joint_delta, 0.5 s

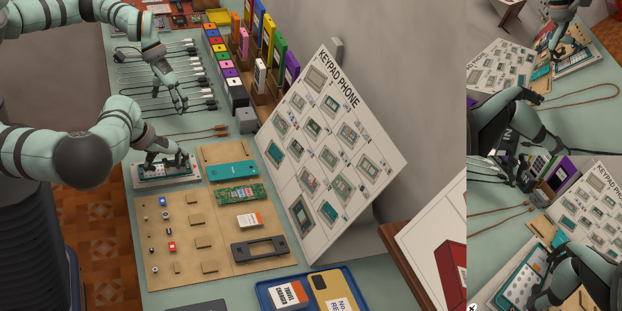R joints 115 71 -103 130 -148 79 -104, 507 -162 25, -4 -1 -100, 100 -3 -4, 30, tips 13 10 91, 13 68 91, 5 36 62. L joints 84 51 -52 108 96 -80 40, 546 36 72, 0 0 -100, -57 82 0, 81, tips 13 10 103, 18 -89 104, 3 -90 105. Torso joints 124. Base. Camera 396 -1106 922, 21 71 -67, 97 -25 4

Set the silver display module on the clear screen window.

R515526505506525497475500t499501500i500500500m500500500 L500500500500500500499500 B500500500
